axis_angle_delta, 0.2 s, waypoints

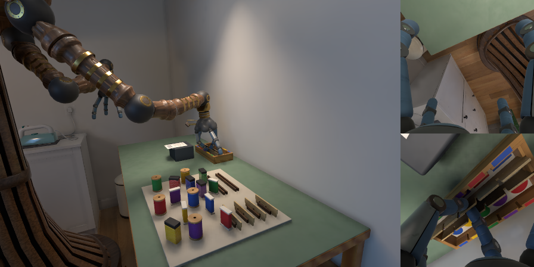R 753 -374 49, 7 -3 -100, 94 -34 8, 2, tips 0 -11 177, 138 0 161, 0 10 179, -140 0 160. L 447 139 252, 0 0 -100, 0 -100 0, 195, tips 0 110 179, 110 0 179, 0 -110 179, -110 0 179. Base. Camera -55 -1157 409, 67 70 -24, 71 -70 -5

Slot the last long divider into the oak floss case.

right position: -0.1 0.0 0.0; rotation: -0.72 0.56 -0.40 0.2; gripper: 1.9; thumb: 0.0 -1.2 0.3; index: 0.1 0.0 -0.1; middle: 0.0 0.7 0.1; ring: 0.0 0.0 -0.1
left position: 0.0 0.0 0.0; rotation: -0.28 -0.92 0.28 0.1
base: 0.0 0.0 0.0
